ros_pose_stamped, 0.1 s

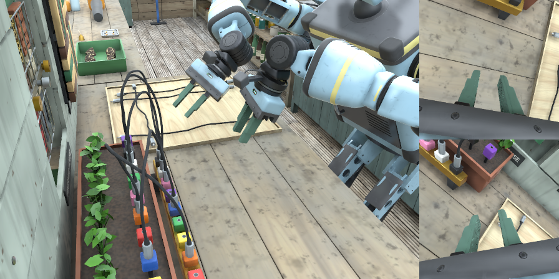R 640 -75 145, 77 5 -64, 49 -69 53, 30. L 569 105 147, 36 -20 -91, -16 -97 16, 30. Base. Camera 960 741 577, -37 -77 -52, -90 44 0
right_pose: {position: {x: 0.6399, y: -0.0754, z: 0.1446}, orientation: {x: 0.828, y: 0.364, z: 0.401, w: 0.146}}
right_gripper: {position: 0.0303}
left_pose: {position: {x: 0.5691, y: 0.1048, z: 0.1468}, orientation: {x: 0.976, y: -0.064, z: 0.188, w: 0.093}}
left_gripper: {position: 0.0303}
base: {forward: 0.0000, left: 0.0000, turn_left: 0.000}

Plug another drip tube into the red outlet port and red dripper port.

right_pose: {position: {x: 0.6398, y: -0.0749, z: 0.1446}, orientation: {x: 0.828, y: 0.364, z: 0.401, w: 0.146}}
left_pose: {position: {x: 0.5693, y: 0.1049, z: 0.1470}, orientation: {x: 0.976, y: -0.064, z: 0.188, w: 0.093}}
base: {forward: -0.0056, left: -0.0253, turn_left: -0.006}
